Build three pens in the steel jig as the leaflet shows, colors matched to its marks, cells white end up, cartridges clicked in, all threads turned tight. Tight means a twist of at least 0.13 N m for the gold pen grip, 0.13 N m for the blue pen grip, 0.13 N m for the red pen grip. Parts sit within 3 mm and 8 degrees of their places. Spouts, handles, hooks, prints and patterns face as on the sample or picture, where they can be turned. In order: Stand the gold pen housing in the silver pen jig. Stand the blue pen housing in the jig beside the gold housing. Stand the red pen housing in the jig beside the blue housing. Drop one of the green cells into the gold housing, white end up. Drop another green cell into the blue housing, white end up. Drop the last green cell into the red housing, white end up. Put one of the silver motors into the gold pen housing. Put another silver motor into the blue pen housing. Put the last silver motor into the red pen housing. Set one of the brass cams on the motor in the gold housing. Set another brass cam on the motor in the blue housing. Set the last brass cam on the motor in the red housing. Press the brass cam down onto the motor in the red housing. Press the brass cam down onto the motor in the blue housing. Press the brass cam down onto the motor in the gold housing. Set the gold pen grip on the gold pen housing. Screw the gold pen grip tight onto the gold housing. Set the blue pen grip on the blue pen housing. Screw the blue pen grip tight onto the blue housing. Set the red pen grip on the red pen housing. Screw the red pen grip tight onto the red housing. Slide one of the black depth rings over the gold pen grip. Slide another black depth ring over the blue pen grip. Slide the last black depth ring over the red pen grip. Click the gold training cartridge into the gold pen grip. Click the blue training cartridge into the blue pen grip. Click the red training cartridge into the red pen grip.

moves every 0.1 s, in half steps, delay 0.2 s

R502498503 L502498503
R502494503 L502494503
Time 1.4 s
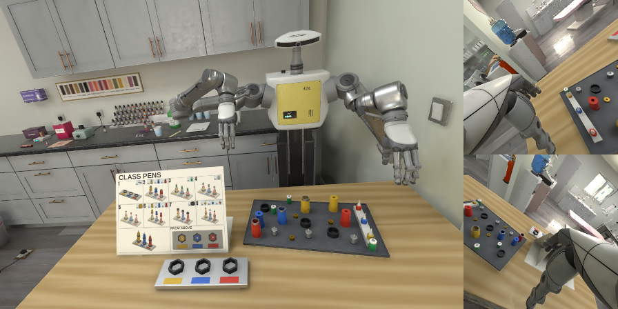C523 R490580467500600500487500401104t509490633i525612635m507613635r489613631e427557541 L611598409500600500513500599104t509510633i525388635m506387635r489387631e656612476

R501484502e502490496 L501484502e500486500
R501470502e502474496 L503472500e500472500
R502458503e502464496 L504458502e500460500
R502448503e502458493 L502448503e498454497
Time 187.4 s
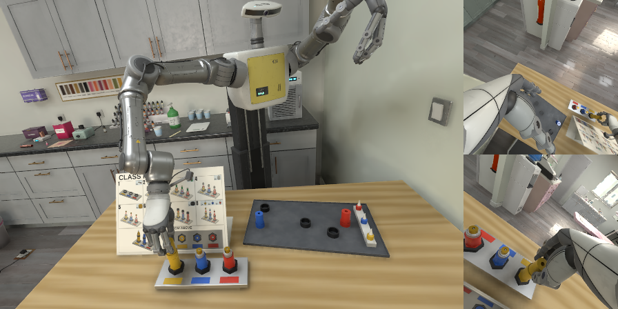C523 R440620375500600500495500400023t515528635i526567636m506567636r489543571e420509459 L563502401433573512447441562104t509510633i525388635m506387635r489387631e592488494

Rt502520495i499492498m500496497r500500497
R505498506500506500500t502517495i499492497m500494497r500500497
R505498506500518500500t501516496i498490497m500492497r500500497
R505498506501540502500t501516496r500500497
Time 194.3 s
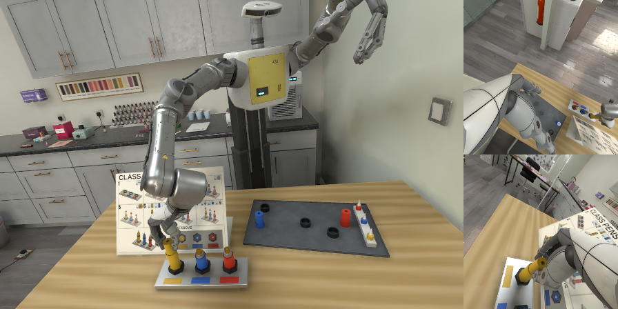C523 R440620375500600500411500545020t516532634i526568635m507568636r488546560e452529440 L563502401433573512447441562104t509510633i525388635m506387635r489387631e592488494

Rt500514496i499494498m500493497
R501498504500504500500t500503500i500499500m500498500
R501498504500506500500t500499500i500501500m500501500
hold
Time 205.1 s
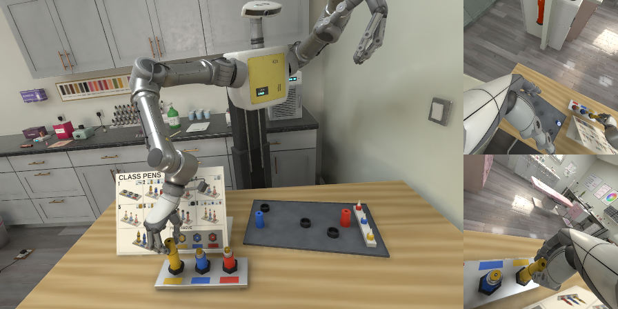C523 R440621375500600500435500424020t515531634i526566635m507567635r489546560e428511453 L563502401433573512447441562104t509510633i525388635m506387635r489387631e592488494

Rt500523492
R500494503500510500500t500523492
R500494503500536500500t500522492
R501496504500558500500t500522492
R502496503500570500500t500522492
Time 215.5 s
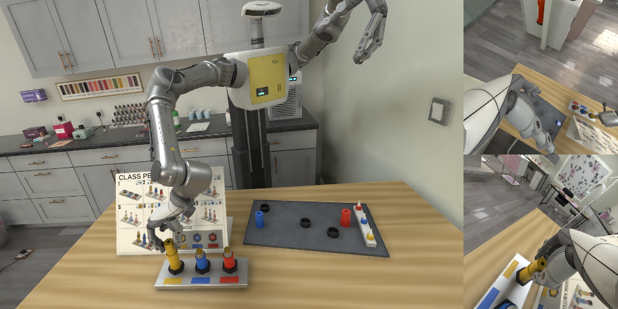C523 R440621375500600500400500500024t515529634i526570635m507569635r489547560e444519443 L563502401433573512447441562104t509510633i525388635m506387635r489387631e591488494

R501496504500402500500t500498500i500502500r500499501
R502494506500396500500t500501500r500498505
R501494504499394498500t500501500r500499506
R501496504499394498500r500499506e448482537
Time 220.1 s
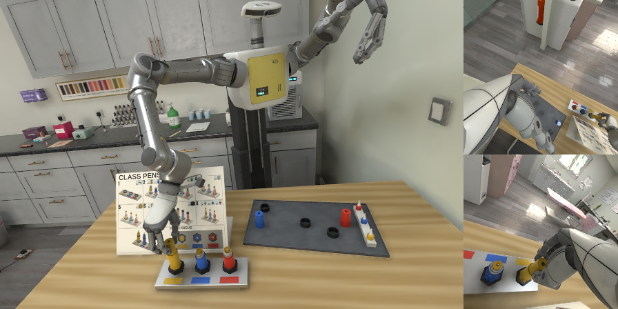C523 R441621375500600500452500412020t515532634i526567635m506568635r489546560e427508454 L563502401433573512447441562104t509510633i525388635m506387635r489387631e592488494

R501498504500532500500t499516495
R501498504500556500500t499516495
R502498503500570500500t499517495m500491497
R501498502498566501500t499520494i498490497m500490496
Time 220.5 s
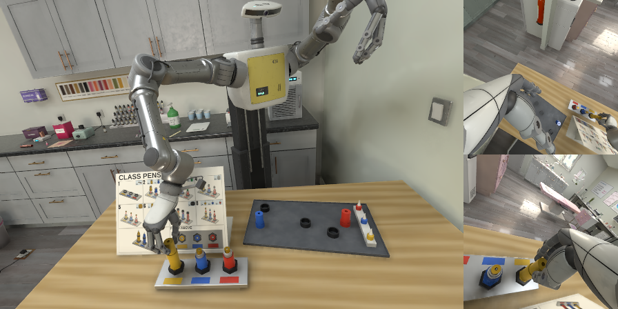C523 R440621375501600500435500424020t515532634i526567635m506568635r489546560e429509452 L563502402433573512447441562104t509510633i525388635m506387635r489387631e592488494

R501498504500540503500t500522492i498489496m500489495
R501498504501514502500t500524492i498489496m500488495
Rt500523492
Rt499523492
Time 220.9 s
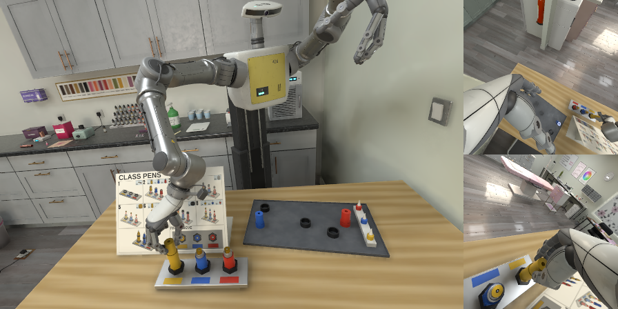C523 R440621375500600500415500448020t516532634i526567635m507568635r489546560e434512449 L563502401433573512447441562104t509510633i525388635m506387635r489387631e592488494

R501498504500508500500t499523492
R501498504500532500500t499523492
R501498502500558500500t499523492
R501498502500570500500t499523492
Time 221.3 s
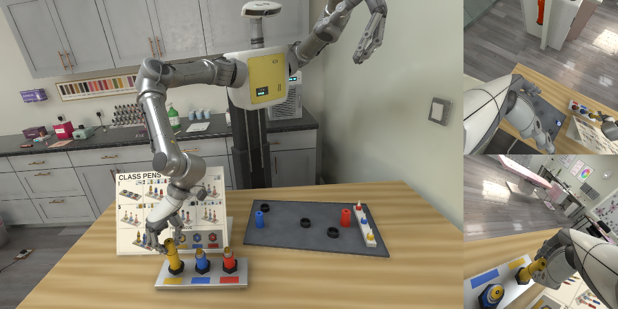C523 R440621375500600500410500456020t515532634i526567635m507568635r489546560e436513448 L563502402433573512447441562104t509510633i525388635m506387635r489387631e592488494

R501498504500566500500t499524492
R502496506500540500500t499524492
Rt499524492i498493498
Rt499523492m499485494
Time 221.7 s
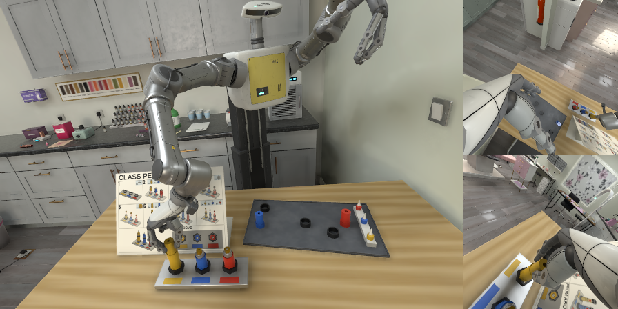C523 R440621375500600500400500496019t516532634i526564634m507569635r489546560e443518444 L563503401433573512447441561104t509510633i525388635m506387635r489387631e592488494

R500496507498502501500t499523492i498494498
Rt499523492
Rt499524492m498486494
R501498504500506500500t499524492
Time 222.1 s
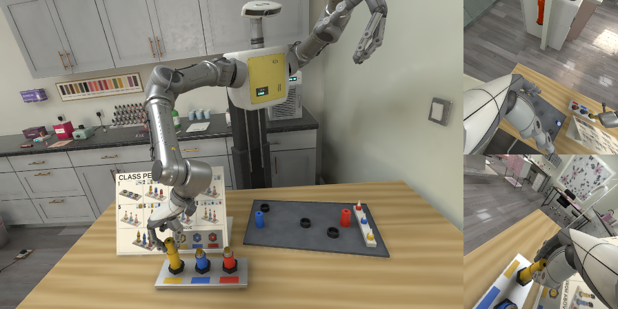C523 R440621375500600500400500497019t516532634i526564634m508569635r489546560e443518443 L563502401433573512447441562104t509510633i525388635m506387635r489387631e592488494

R501498504500528500500t499523492
R501498504500546500500t499524492
R501498504500534500500t499523492m499485494
R502498506500514500500t499524492m499483494
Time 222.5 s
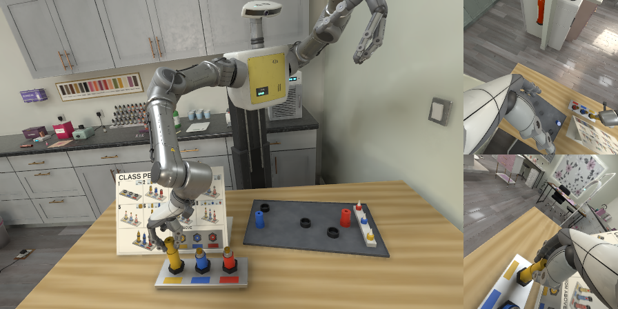C523 R440621375500600500401500514017t516533634i525562634m507570635r489546560e446522442 L563502401433573512447441562104t509510633i525388635m506387635r489387631e592488494

Rt499523492m499482493
Rt499523492
Rt499516495i500497499m499487495
R501498504500504500500t500505499i500499500m500496499
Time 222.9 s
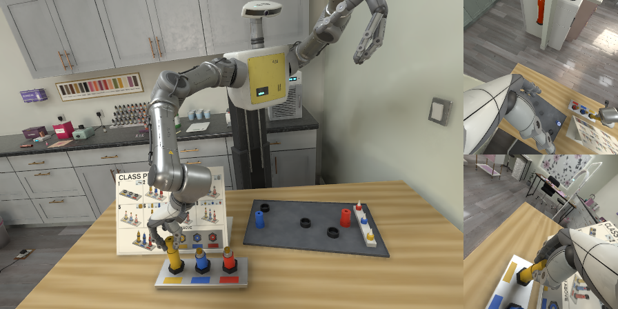C523 R440621375500600500402500520016t516533634i525561633m508570636r489546560e447523442 L563502401433573512447441562104t509510633i525388635m506387635r489387631e592488494

R501498504500506500500t500499500i500501500m499500500
Rm500501500
Ri500502500
Rt500499500i500502500m500501500
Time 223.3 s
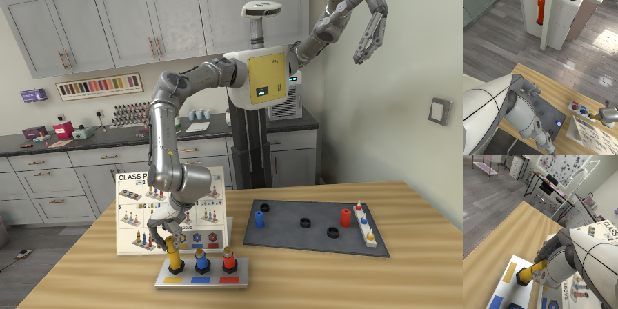C523 R440621375500600500403500523019t515532634i525561633m507572636r489546560e448523441 L563502401433573512447441562104t509510633i525388635m506387635r489387631e592488494

R501498504500494500500t500497500i500505501m500503500
R501496504500470500500t499497500m500503500
R501494502500450500500i500503500
R501494504500464500500m500500499
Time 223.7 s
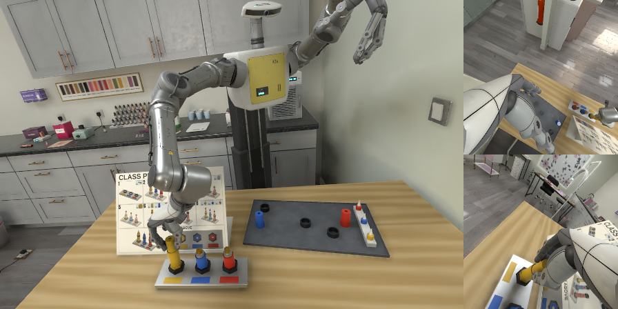C523 R440621375500600500401500514025t515529634i525566634m507574636r489546560e446522442 L563502401433573512447441562104t509510633i525388635m506387635r489387631e592488494

R501496504499486498500i500499500m500499500
R502496503t500501500i500499500
hold
R502496503500500500500i500504501m499497499r500497511
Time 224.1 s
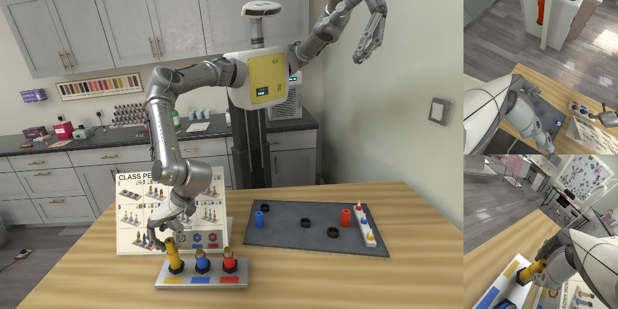C523 R440621375500600500400500497026t515528634i525567634m507574636r489546560e443519444 L563502401433573512447441562104t509510633i525388635m506387635r489387631e592488494

R501496504500494500500t501504500m499494499
R501496504500490500500
Rt501504500i500502500m500496500
Rt500506499i500498500m500498499
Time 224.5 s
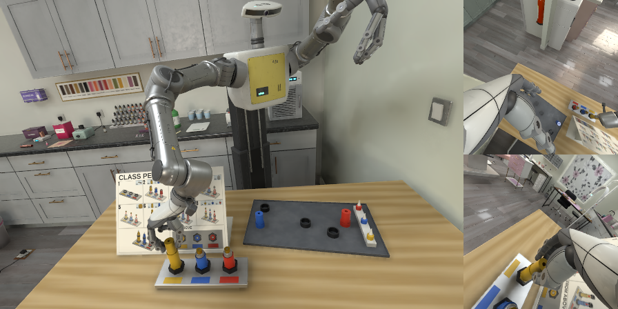C523 R441621375500600500400500494024t515530634i525570635m507570635r489543571e442518444 L563502401433573512447441562104t509510633i525388635m506387635r489387631e592488494

Rt501516495i499493498m500493497r500501497
Rt502526491i499488497m499488495r500500497
Rt502525490i499489496m499486494r500500497
Rt501521493i499490497m500487495r500500497
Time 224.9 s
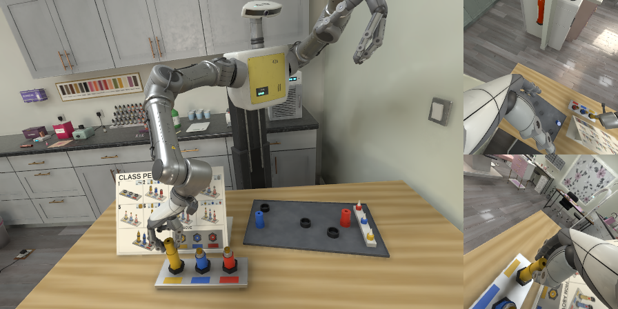C523 R440621375500600500400500493020t516534633i525568635m506570635r489544569e442518444 L563502401433573512447441562104t509510633i525388635m506387635r489387631e592488494

R501496504498508501500t501516495i499492498m500489496r500500497
R501496504500516500500t501516495r500500497
R500496503500526500500t501517495r500501497
R500498503500532500500t501517495r500501497
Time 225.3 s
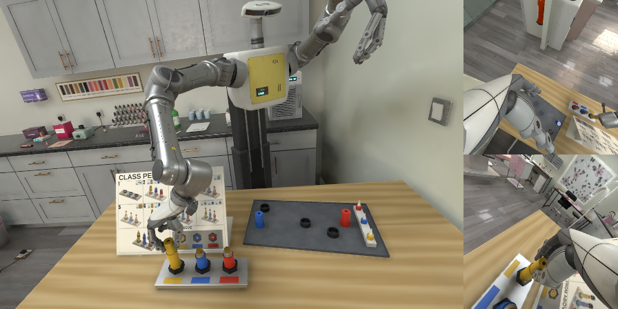C523 R440621375500600500400500498020t516533634i526568635m507570635r489544565e443519443 L563502401433573512447441562104t509510633i525388635m506387635r489387631e592488494

R501498504500522500500t501519494r500501497
Rt502523492i498492498m499488495
Rt502525491i498491497m499486494r500501498
Rt502527490
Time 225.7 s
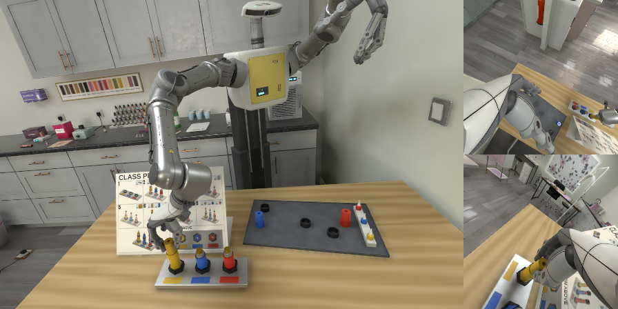C523 R440621375500600500401500513020t516533634i526567635m506570635r489545562e446522442 L563502401433573512447441562104t509510633i525388635m506387635r489387631e592488494

Rt503532486i498488495m500483492r500502499
Rt504537483i497485494m499481491
R498496504500504500500t504538482i497484494m499480490
R498496504500506500500t504539482i497483494m499478490
R498496504498506501500t504539482
R500496503498508501500t504539482
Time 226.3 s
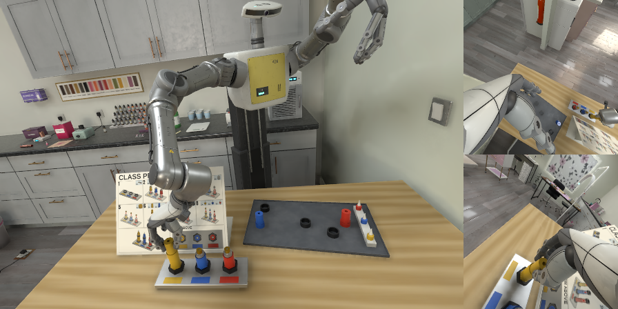C523 R440621375500600500401500514018t516534634i526566634m507570635r489547560e446522442 L563502401433573512447441562104t509510633i525388635m506387635r489387631e592488494

R500498503500510500500t504539482
R501498504500514500500t504539482
R501498504500516500500t504539482
Rt504539482
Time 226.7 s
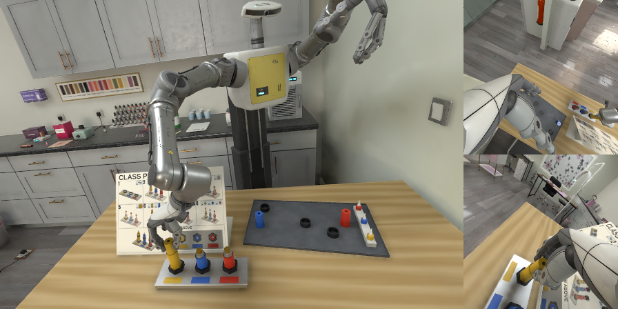C523 R440621375500600500402500521018t516533634i527566634m508570635r489547560e447523442 L563502401433573512447441562104t509510633i525388635m506387635r489387631e592488494

Rt505539482
Rt505539481
Rt505539481
Rt505539482
Rt505539482
Rt505539482e501524502
Rt505539482e495534504
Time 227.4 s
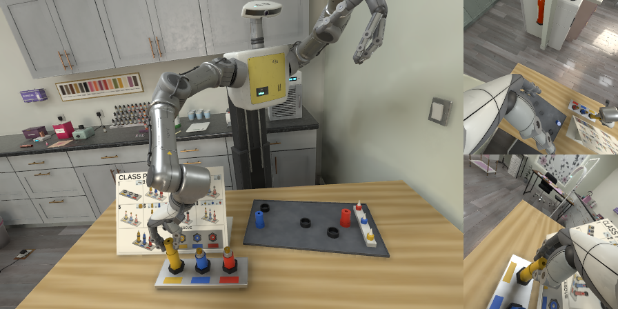C523 R440621375500600500403500524018t516533634i527565634m508570635r489547560e448524441 L563502401433573512447441562104t509510633i525388635m506387635r489387631e592488494

Rt505539481e495536504
Rt505539481e498532504
Rt506539481e500532503
Rt506539481
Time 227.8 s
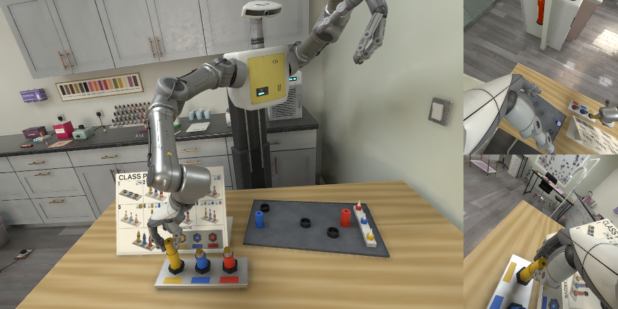C523 R440621375500600500403500524018t516533634i527565634m508570635r489547560e444528443 L563502401433573512447441562104t509510633i525388635m506387635r489387631e591488494

Rt506539481
Rt506539481
Rt506539481
Rt506539481m497478489
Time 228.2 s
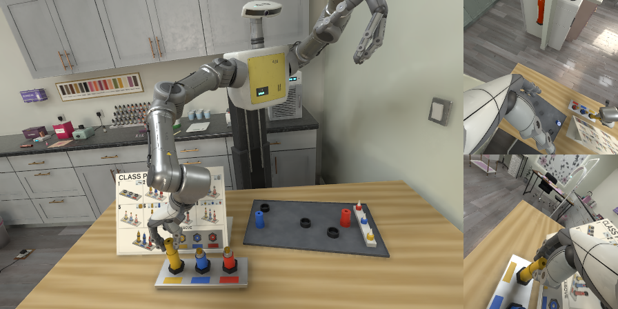C523 R440621375500600500403500524018t516534634i527565634m508570635r489547560e444530444 L563502401433573512447441562104t509510633i525388635m506387635r489387631e592488494

Rt504527490i497490496m498485494
Rt501507498i499498499m500496499
Rt500499500i500501500m501500500
Rm501501500
Rt500500499i500501500
Ri500502500m500501500
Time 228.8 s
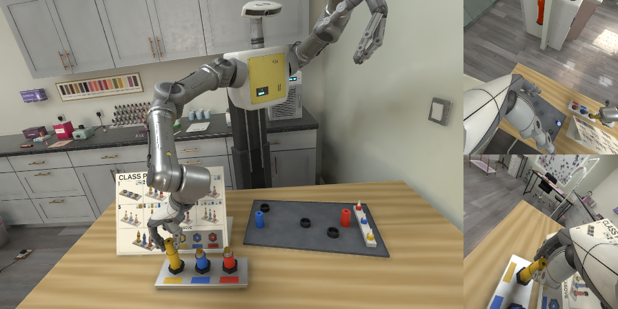C523 R440621375500600500403500524022t515531634i527566634m508571635r489547560e444530444 L563502401433573512447441562104t509510633i525388635m506387635r489387631e592488494

Rt500498500i500504500m500504500
Rt499494500i500509500m500508499r500498504
Rt498489501i499511501m499510500r500497507
Rt498490500i499510501m499508500r500497507
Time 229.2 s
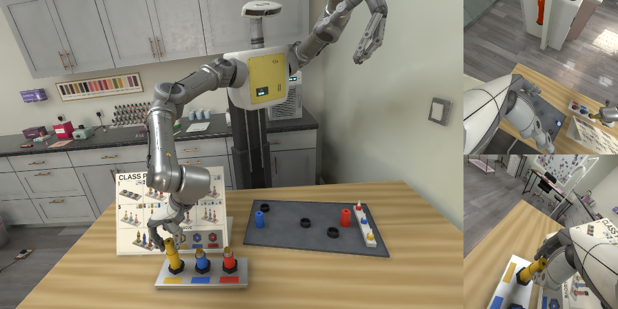C523 R440621375500600500403500525033t515526634i527573635m508577635r489546563e444530444 L563502401433573512447441562104t509510633i525388635m506387635r489387631e592488494

Rt499495500m499504500r500499506
Ri499503500m499500500r500500504
R501490504r500500503
R501474504
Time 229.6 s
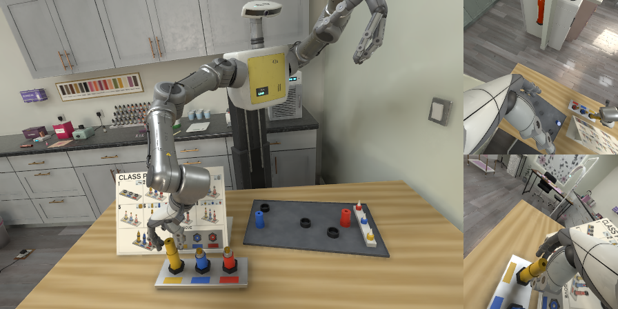C523 R440621375500600500403500525047t513519634i526581635m507583635r489544570e444530444 L563502401433573512447441562104t509510633i525388635m506387635r489387631e592488494

R506456505
R526440508500496500500
R551438514500488500500
R579460518500480500500
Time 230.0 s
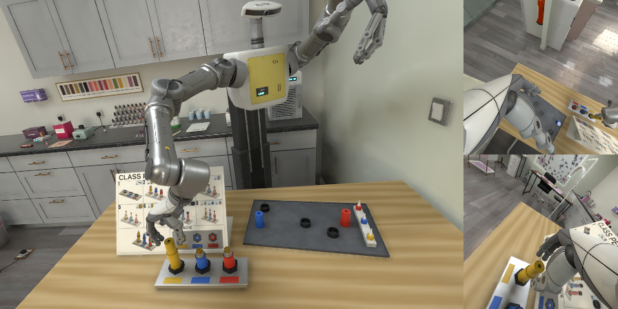C523 R442613376500600500403500524046t513519634i526582635m507582635r489544571e442525444 L563502401433573512447441562104t509510633i525388635m506387635r489387631e592488494

R600488522501474502500
R610510522501470502500
R608518523500470500500
R606522527500470500500
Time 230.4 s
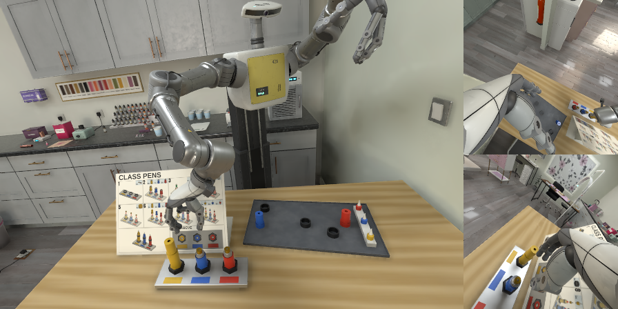C523 R461609379499600500400499506046t513519634i526582635m507582635r489544571e444521443 L563502402433573512447441562104t509510633i525388635m506387635r489387631e592488494

R604520534500470500500
R600520542500470500500
R593522553502470499500
R587522565502470499500
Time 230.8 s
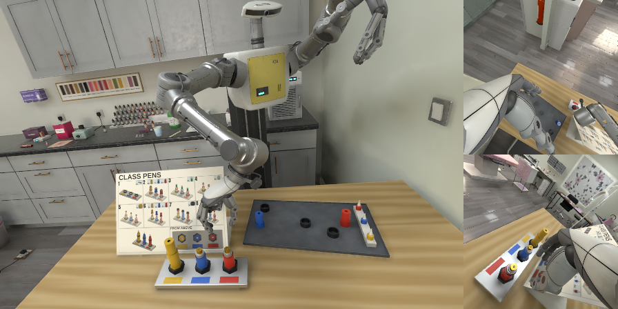C523 R483614385499600500401499484046t513519634i526582635m507582635r489544571e452523440 L563502401433573512447441562104t509510633i525388635m506387635r489387631e592488494

R577522575500470500500
R565520586500472500500
R555522592502472499500
R546526591502472499500
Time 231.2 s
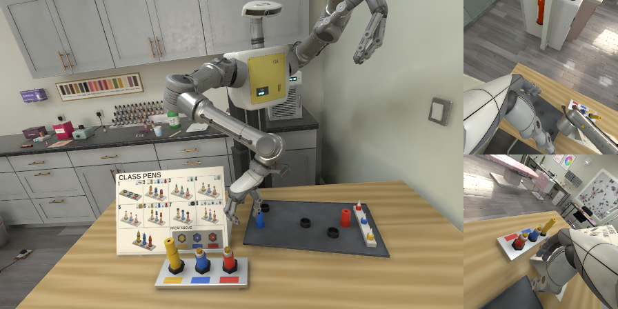C523 R500620400499600499407499463046t513519634i526582635m507582635r489544571e456525439 L563502401433573512447441562104t509510633i525388635m506387635r489387631e591488494

R538530577500476500500
R523532550500486500500
R512528526502494499500
R506514511
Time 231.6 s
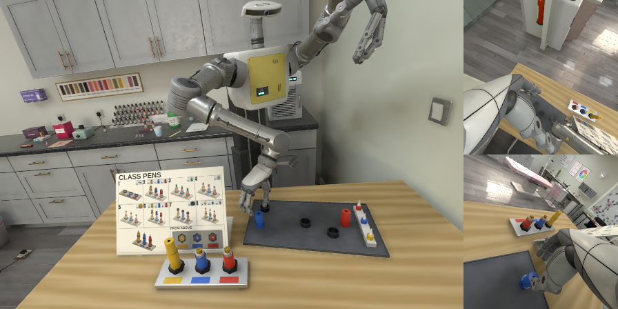C523 R507626415499600499414499448046t513519634i526582635m507582635r489544571e459529438 L563502402433573512447441562104t509510633i525388635m506387635r489387631e591488494

R501502504
hold
hold
hold
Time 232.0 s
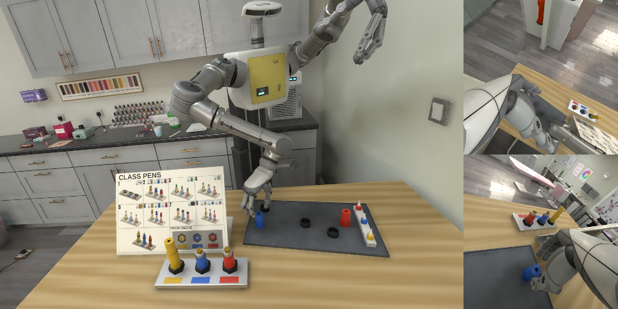C523 R508628416500600500415500448046t513519634i526582635m507582635r489544571e459530438 L563502401433573512447441562104t509510633i525388635m506387635r489387631e591488494

hold
hold
R500496500
hold
hold
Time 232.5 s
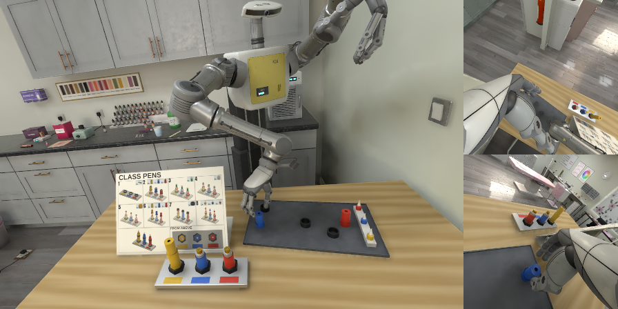C523 R508628416500600500415500448046t513519634i526582635m507582635r489544571e459530438 L563502401433573512447441562104t509510633i525388635m506387635r489387631e591488494

hold
R500514507t500502500i500498500m500498500
R500530510t501505500i500495500m500495500
R500536510
